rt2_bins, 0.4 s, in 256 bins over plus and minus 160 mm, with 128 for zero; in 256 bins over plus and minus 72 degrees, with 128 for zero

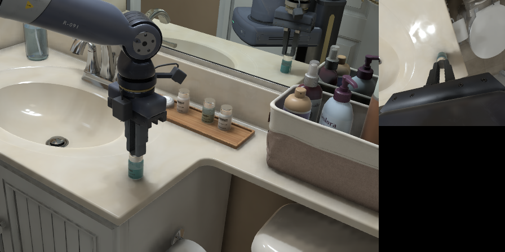R 180 -522 68, 0 -1 -100, -80 -60 0, 14. Camera -612 -444 578, 85 -19 -50, -18 -98 7

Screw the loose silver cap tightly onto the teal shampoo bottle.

0 126 130 143 115 117 133 162
